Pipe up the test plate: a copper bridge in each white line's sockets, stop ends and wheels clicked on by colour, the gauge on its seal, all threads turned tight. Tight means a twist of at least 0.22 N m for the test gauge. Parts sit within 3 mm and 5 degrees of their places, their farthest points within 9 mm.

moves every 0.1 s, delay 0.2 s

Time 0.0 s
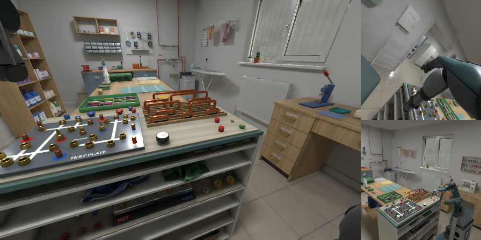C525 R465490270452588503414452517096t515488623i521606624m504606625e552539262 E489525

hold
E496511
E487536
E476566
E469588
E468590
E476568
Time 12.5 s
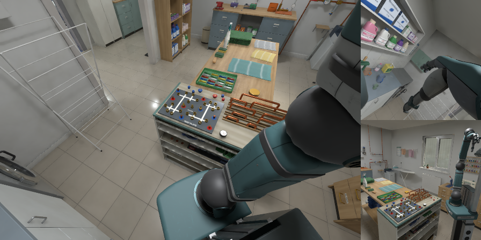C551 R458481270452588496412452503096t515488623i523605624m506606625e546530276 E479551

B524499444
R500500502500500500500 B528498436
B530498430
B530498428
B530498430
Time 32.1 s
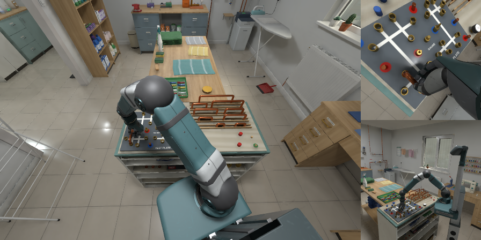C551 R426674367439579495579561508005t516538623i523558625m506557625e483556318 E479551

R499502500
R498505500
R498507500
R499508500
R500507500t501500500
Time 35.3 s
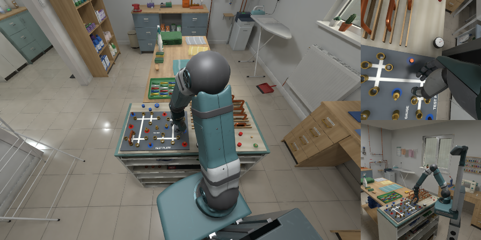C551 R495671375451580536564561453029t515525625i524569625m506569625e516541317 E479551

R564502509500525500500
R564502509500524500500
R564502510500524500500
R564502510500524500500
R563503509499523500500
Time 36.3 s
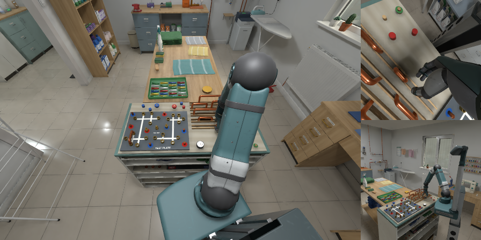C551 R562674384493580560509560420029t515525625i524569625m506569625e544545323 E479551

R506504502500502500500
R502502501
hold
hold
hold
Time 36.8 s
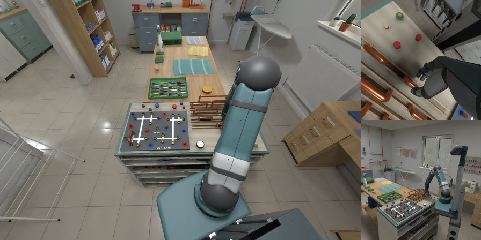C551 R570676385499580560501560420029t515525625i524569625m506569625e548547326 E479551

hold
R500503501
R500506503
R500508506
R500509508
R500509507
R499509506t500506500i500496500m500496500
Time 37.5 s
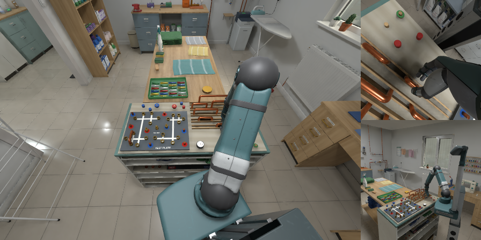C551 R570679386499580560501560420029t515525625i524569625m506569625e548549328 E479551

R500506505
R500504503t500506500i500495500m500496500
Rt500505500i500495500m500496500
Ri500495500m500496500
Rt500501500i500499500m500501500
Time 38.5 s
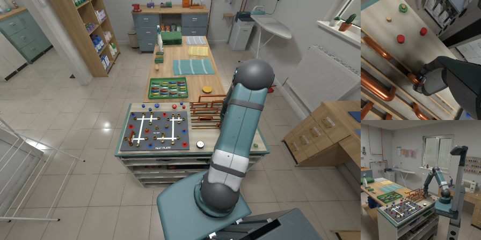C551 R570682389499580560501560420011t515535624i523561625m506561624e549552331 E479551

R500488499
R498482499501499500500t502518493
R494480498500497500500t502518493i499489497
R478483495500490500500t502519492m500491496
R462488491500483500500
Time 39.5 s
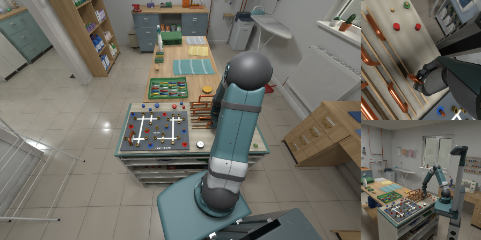C551 R548672384480580557527560425009t515537623i524560625m507561624e538542322 E479551

R436495485500470500500t501512496i499493498m500494498
R436494485500469500500
R436494486500468500500i499494498m500495498
R435495486499468500500t501511497
R435497486499469500500t501510497i499494498
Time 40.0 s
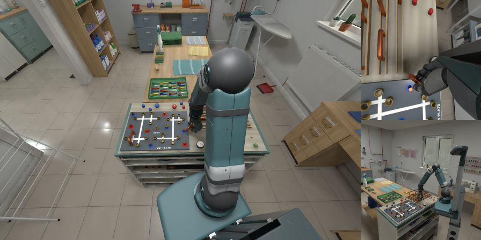C551 R513669376453580538562560449009t515536624i524560625m506561625e524538315 E479551

R439500488500470500500i499495498
R446504489500473500500m500496498
R460510492500479500500t501509497
R475513496500485500500t501510497
R488511499501492500500t502511496i499494498m499495498
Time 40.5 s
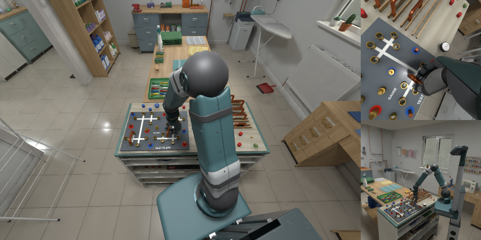C551 R480668368441580507579560489010t515536624i523560625m507561624e511540314 E479551

R497507500501497500500t502512496m499494498
R500503500500499500500t502513496i499493498
Rm500493497
Ri499492497
hold
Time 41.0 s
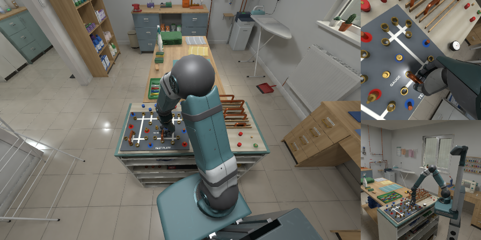C551 R473673366440580498580560501009t515536624i523560625m506561625e506542317 E479551

Rt501512496i499493498m499494498
Ri499494498
Rt501511496m499495498
Rt501510497
R500500500i499494498m500495498
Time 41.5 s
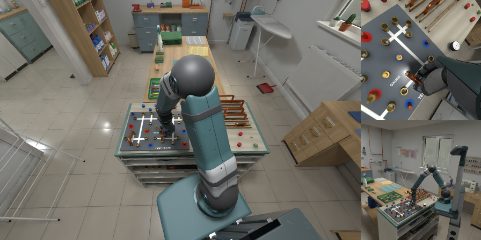C551 R473673366440580498580560501009t515536624i524560625m506560625e506543317 E479551

R499502502501502500500
R499505504501504500500
R499506503
R500504501500501500500
R500503500
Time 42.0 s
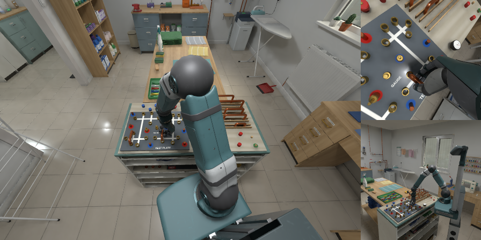C551 R472674367440580501580560499010t515535624i524560625m506560625e506543318 E479551

hold
R500502499
R500502499
R501501500500501500500
Rt501509497
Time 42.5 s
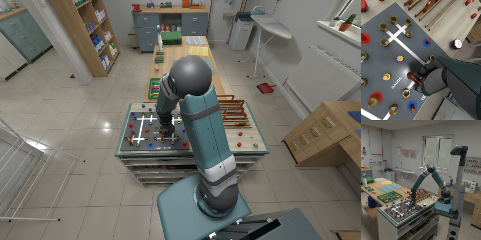C551 R472675367440580501580560498009t515535624i523559624m506559624e505544319 E479551

R501500502t501508498i500496499
R499501502t500505499
R498501500t500502499m500500501
R498500499500499500500t500499500i500501501m500501501
R500500498t500498501m500502501
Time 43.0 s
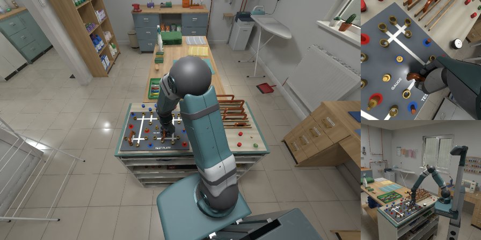C551 R472676368440580502580560497000t516543622i523555624m506556623e505544319 E479551

R502500498t499497502i500501501
R503500499t499497501i500501500
R502500501500501500500
R500500502
R499501502t500499501m500500501
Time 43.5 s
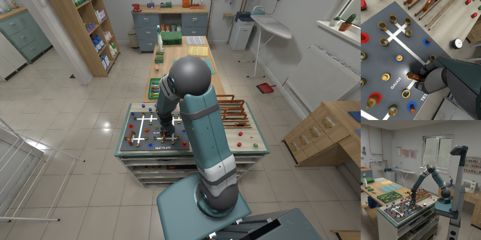C551 R472676367440580501580560498002t515541623i523557625m506558624e505544319 E479551

Rt500499501
R500501499t500495501i500502501m500501501
R500501499
hold
hold
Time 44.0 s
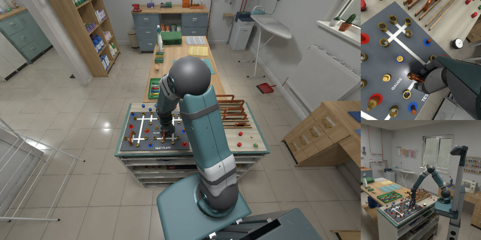C551 R473677367440580502580560497006t515538624i523558625m506558625e505545319 E479551

hold
R500501497500499500500
R499502495
R499503495
R500503498
R501503500
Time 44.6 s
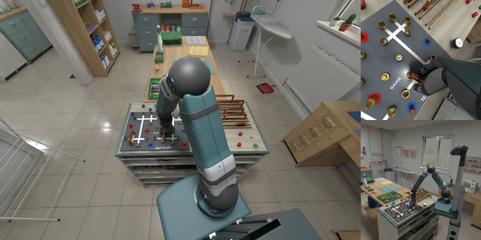C551 R472677367440580501580560498010t515534624i523560626m506559625e504545319 E479551

R501503501
hold
R500502500
R500502500
R500502500
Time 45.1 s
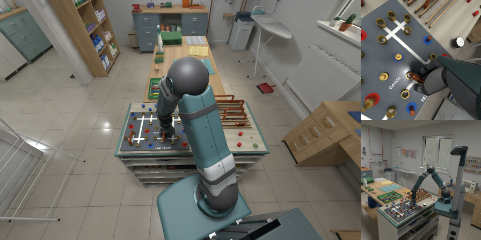C551 R472679366440580501580560498010t515534624i523560626m506559625e504545320 E479551

hold
R500501499
hold
hold
hold
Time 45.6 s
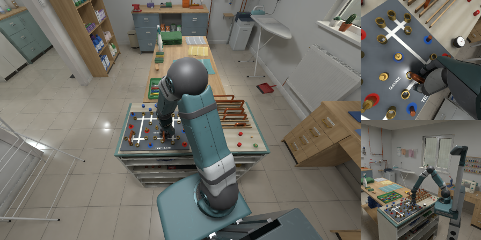C551 R472680366440580501580560498010t515534624i523560626m506559625e504546321 E479551

Rt500490500i500509500m500510500
R500500501500499500500
hold
R501500500500500500500t500497500
R503496500500501500500
R504492500500502500500
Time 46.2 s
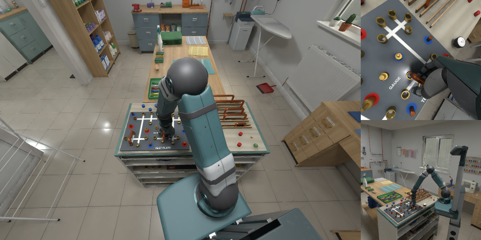C551 R472680366440580501580560499028t515525624i523568626m506568625e504546321 E479551

R507487500500502500500
R508485500500502500500t500507500i500493500m500494500
R504489500t500504500i500497500m500498500
R500496500500500500500t501508499i500496499m500496499
Rt500505500i500494500m500494500
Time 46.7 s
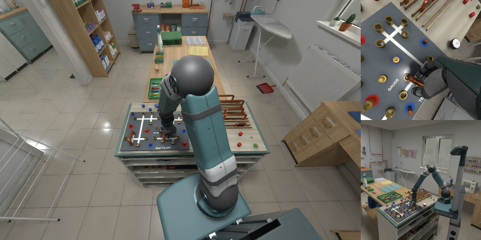C551 R475676366440580502580560497029t515525624i524568626m506569626e507543317 E479551

Ri500495500m500495500
Rt500503500i500495500m500495500
Rt500503499i500498499m500499499
Rt501508497i500497498m500497498
Rt501511496i499496498m500496497
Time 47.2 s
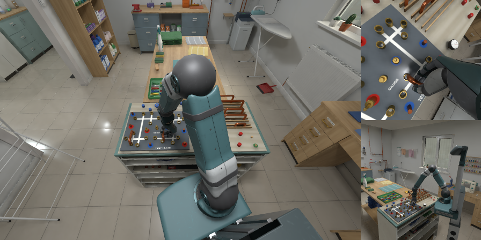C551 R475674366440580502580560496014t515532625i524560626m506562626e507542317 E479551

Rt501509497m500496498
R499502500t500506499i499497500m500497499
R499505500t500504499
R499507500t500504499i500498500m500498500
R499509500i500500499m500500501
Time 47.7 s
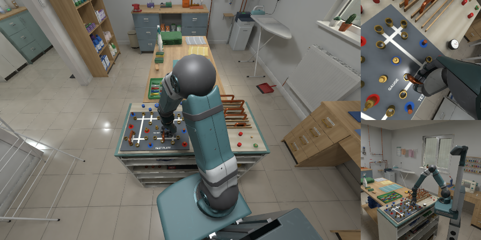C551 R475674366440580502580560496011t515534624i523559625m506561625e507542317 E479551

R499508500t501504499
R500504500i500499500m500499500
R501503500i500500501
R501504500
R500504500
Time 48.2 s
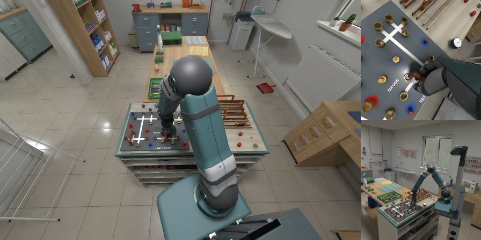C551 R474677366440580502580560496007t516537623i523558624m506560625e506544319 E479551

Rt500498501
R500501500t500499501i500499500m500499500
hold
R500500500t500501500m500499500
Ri500499500m500499500
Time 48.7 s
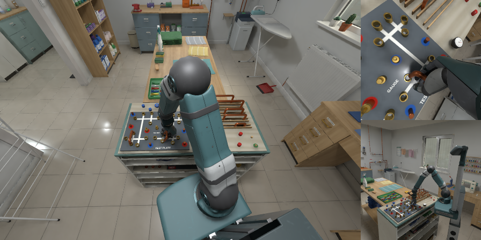C551 R475679366440580502580560496008t516535624i523558625m506559625e505545320 E479551

Rt500501500
Rt500502500
Ri500499500
Rm500499500
Rt499499500i501500500
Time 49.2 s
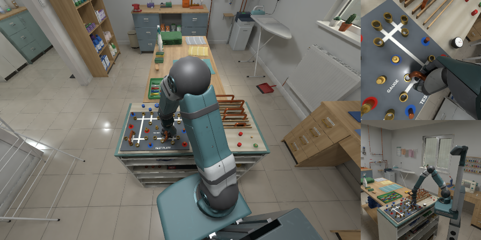C551 R475679366440580502580560496006t516537624i523557625m506557625e505545320 E479551

hold
Ri500501500
hold
hold
hold
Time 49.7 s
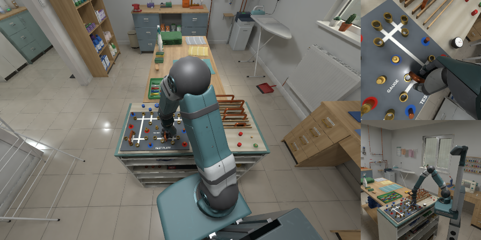C551 R475679366440580502580560496005t515536624i524557625m506556625e505545320 E479551

hold
R500498500m500501500
R500496500
R502494500
R504494500500501500500
R506495500m500499500
R507497500500502500500
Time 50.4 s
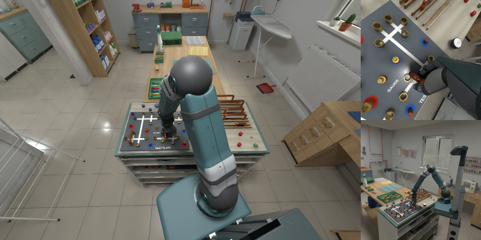C551 R475677366440580502580560496006t515536624i524557625m506558625e506544319 E479551

R507500500500502500500
R506503500
R504506500500501500500
R502507500
R501506500
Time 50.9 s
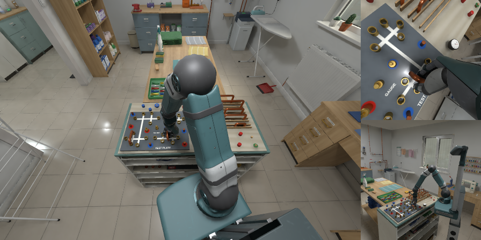C551 R478677366440580504580560494006t515536624i524557625m507557625e507543319 E479551

R500505500
R500505500
R500505500
R500504500
R500503500
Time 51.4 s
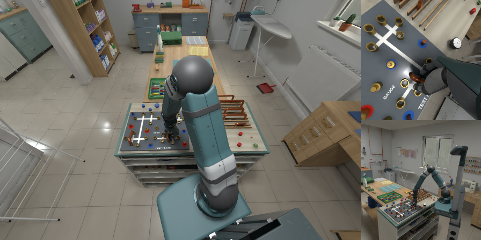C551 R478680366440580505580560494006t515536624i524557626m506557625e507545321 E479551

R500502500
hold
hold
hold
Rt500495500i500505500m500506500
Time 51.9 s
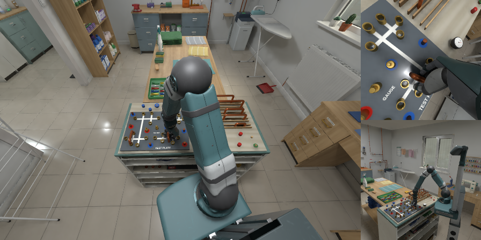C551 R478681366440580505580560494006t515536624i524557626m506557625e506546322 E479551

Rt500487500i500513500m500513500
hold
Ri500507500
R501500500500499500500
R501499500500498500500
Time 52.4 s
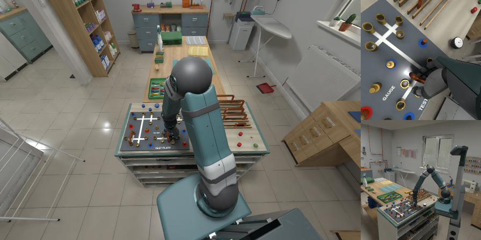C551 R478681366440580505580560494029t515525624i524569625m507569625e506546322 E479551

R502498500500497500500
R503498500500496500500
R504497501500493500500
R504496501500490500500
R503496501500489500500
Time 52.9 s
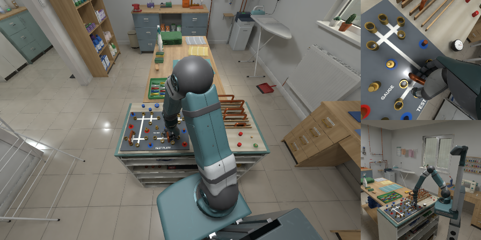C551 R480681366440580501580560498031t515524624i524570625m507570625e507545322 E479551

R503497501500489500500
R503497501500490500500
R503498501500493500500
R502499500500496500500
hold
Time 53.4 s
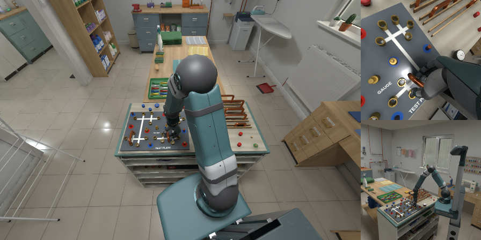C551 R481679366441580490579560513031t515524624i524570625m507570625e509545321 E479551

hold
hold
R500499500t500510500i500495500m500490500
hold
R500499499500499500500t500504500i500494500m500495500
Rt500503500i500494500m500497500
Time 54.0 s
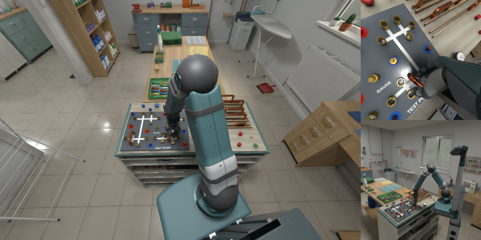C551 R482679366441580488578560515023t515528624i524567626m507565626e509544321 E479551

Rt500499500i500499500m500499500
Rt502515496i499493498m499491497
Rt503528489i498487495m499485493
Rt504531486i498485494m499484492
R500499500t502524490i498488495m499487493
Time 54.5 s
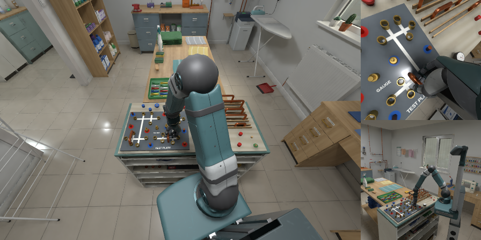C551 R482678366441580488578560516010t515534624i523561625m506559625e509544321 E479551

R500495500t502520492i498490496m499487494
R500490500t501517493i498492497m499490495
R501484500500501500500t501515495i499493498m499491496
R499481500500503500500t501513496i499494498m499492497
R488484500501507500500t500512496i500494498
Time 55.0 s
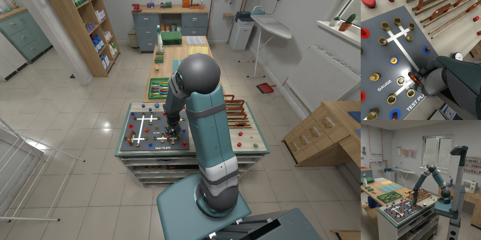C551 R482676366441580488578560516010t516535623i523560625m506559625e510543319 E479551

R478490499501510501500t500511496m500493497
R478499499501510501500t500510497i500495499
R485506499501508501500
R492507500500505500500
R497505500500503500500
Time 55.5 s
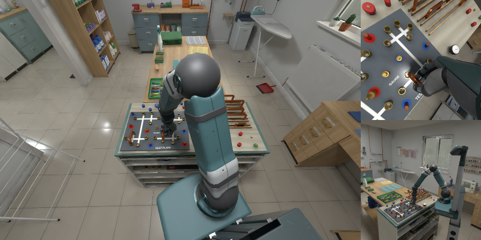C551 R474671366439579498579561505010t515534624i524560625m506559625e509541315 E479551

Rt500510497i499496498m500494497
Rt500509498i499497499m500494498
Rt500508498m499495498
Rt500509497
hold
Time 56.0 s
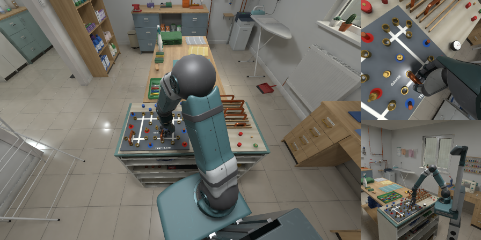C551 R472673366439579500579561502011t515534624i524560625m507559625e507542316 E479551

Rt500507498i500497499m500495498
hold
Rt500509498i500496499m500494498
R500500500500499500500
R500503500499495500500i499497499
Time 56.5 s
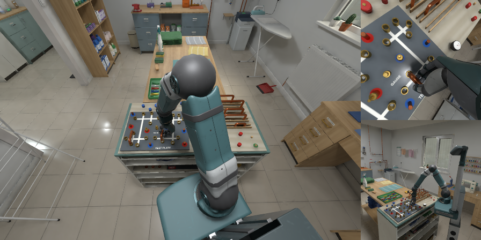C551 R473673366439579500579561502011t515534624i524560625m506559625e507542316 E479551

R500505501499492499500t499507498m500495498
R499505501499494499500t499505498i500499499m500496498
R500505500t499503499i500499500
R500504500500499500500m499497499
R500502500t500506498m499496498
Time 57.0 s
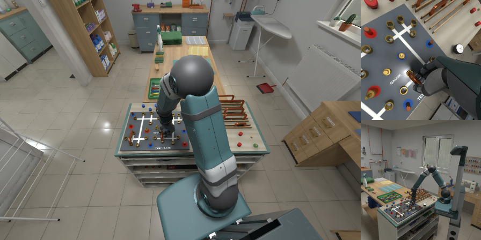C551 R472674366440580494579560508011t515533624i524561625m507559626e506543317 E479551

R500501499t500507498i500498499
R501501498i500497499m500495498
R501501499t500508498
R501501500t500511497i499496499m500494498
R500501501
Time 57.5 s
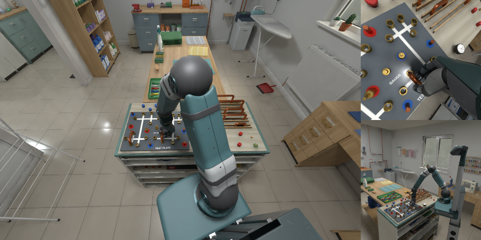C551 R473675366440580494579560509011t515533624i524560625m506558625e506544318 E479551

R499501502t499510497
R499501501t499509497i500497499
R498501500t500508498i500498499m499495498
R499501499t500507498m499496498
R501500498
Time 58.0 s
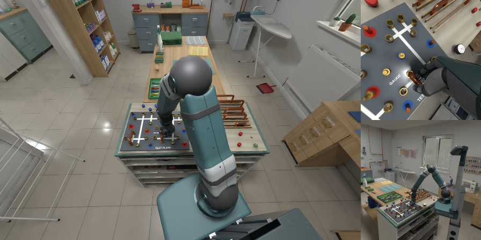C551 R472676366440580494579560508011t515533624i524560625m507558625e505544319 E479551

R502500499t500508498
R502501500t500510497i499497499m500495498
R501501502t500511497m500494498
R499501502
R499501500
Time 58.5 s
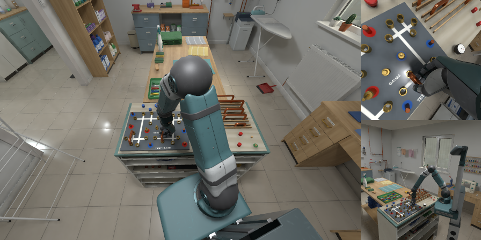C551 R473676366440580494579560509011t515533624i523560625m506558625e506544319 E479551

R499502499
hold
Rt500509498i500497500m500495498
Ri500498500
Rt499508497m500496498
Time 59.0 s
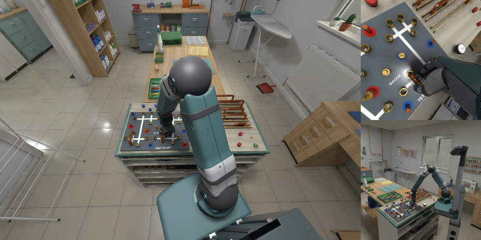C551 R472676366440580494579560509011t515533624i523560625m506558625e505544319 E479551

Rt499506499i500499500m500497499
Rt500502500m500499500
R500500500t500499500i500501500m500501500
Rt500497500i500503500m500503500
R500500500500501500500t500495500i500505500m500505500
R500499499500508500500t500495500i500505500m500508500
R501497499500513500500t500497500m500505500
R500498499500510500500
R500499500
